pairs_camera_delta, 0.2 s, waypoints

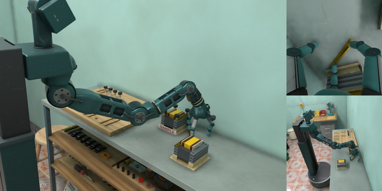R 263 183 1345, -4 93 36, -100 -4 -1, 95, tips 0 -56 152, 48 28 153, -48 28 153. Base. Camera 665, 5 -93 -36

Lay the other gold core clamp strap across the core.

position x=+0 y=+4 z=+1 rotation rx=+0.0 ry=+0.5 rz=+0.1 grip=+1 thumb thumb_x=+0 thumb_y=+0 thumb_z=+0 index index_x=+0 index_y=+1 index_z=+0 middle middle_x=+0 middle_y=+1 middle_z=+0 | base forward=+0 left=+0 turn_left=+0.0
